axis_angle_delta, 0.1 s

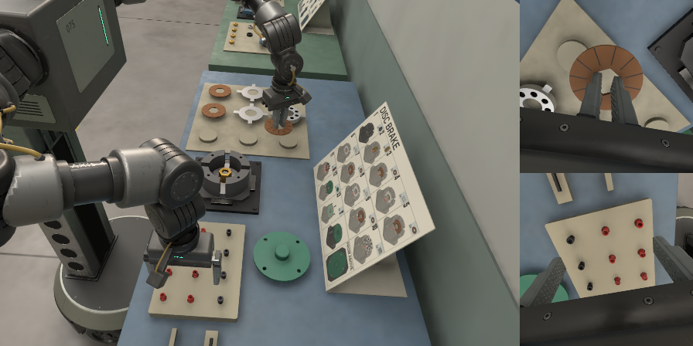R 446 -435 116, 0 0 -100, -100 -5 0, 110. L 605 109 112, 0 0 -100, -83 -56 0, 13. Base. Camera 583 -790 769, -2 72 -70, 99 9 6

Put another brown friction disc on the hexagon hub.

right position: 0.0 0.0 0.0
left position: -3.6 -4.4 0.1; rotation: -0.28 0.85 -0.45 0.2; gripper: 1.6
